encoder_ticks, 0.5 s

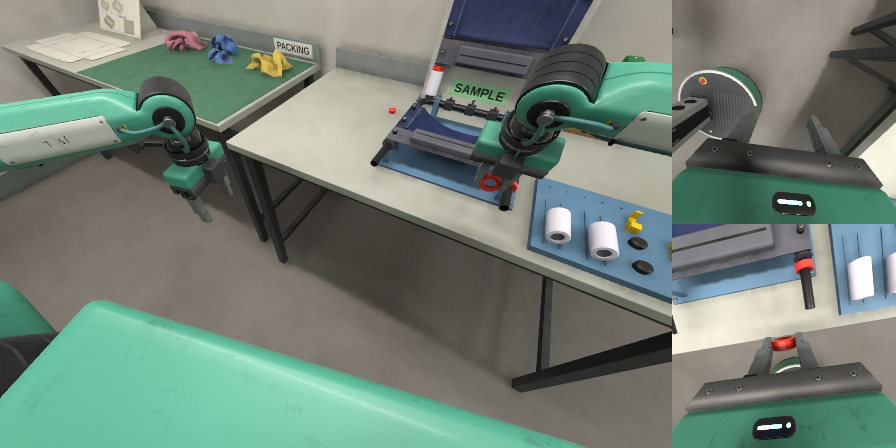R joints 109 41 -98 115 -96 88 88, 569 -173 962, 33 -10 -94, -26 -96 1, 34. L joints 114 77 -110 128 -84 90 -41, 430 368 893, 0 0 -100, 100 -1 0, 72. Torso joints 506. Base. Head 15 51. Camera 128 20 1292, 61 16 -78, 26 -97 0
3288,2520,932,3358,960,3047,3054,34,3340,2925,802,3500,1091,3069,1582,72,506,0,0,2048,2219,2625

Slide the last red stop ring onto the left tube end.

3242,2329,923,3256,936,3028,3149,24,3340,2926,801,3500,1091,3068,1582,72,507,0,0,2048,2219,2625
